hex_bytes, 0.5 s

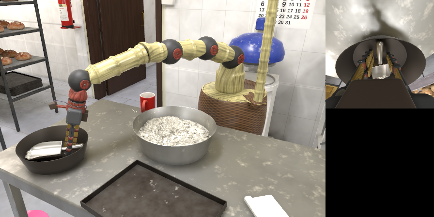R -370 575 872, -26 96 -9, 20 -4 -98, 42. Camera 1550, 0 42 91, 100 1 0

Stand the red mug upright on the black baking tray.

82775A38C88887F9F1AEE
